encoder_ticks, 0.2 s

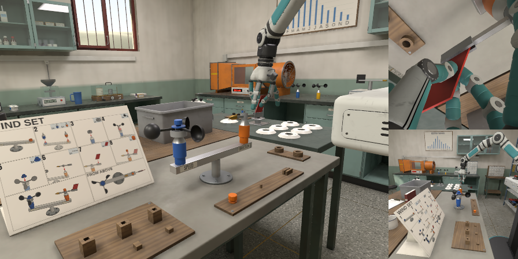R joints 24 39 86 6 51 -31, 642 -232 241, 10 4 -99, 99 7 10, 0, tips 0 -5 145, 89 -29 145, 5 7 146, -5 7 146, -89 -29 145. Torso joints 796. Base. Camera -9 616 380, 77 -60 -22, -62 -79 -3
2316,2493,3023,2115,2631,1691,0,0,-5,145,89,-29,145,5,7,146,-5,7,146,-89,-29,145,796,0,0,2048

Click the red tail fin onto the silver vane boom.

2309,2513,2987,2092,2675,1714,40,-1,30,112,88,-29,145,-15,-23,113,17,-22,113,-89,-29,146,796,0,0,2048
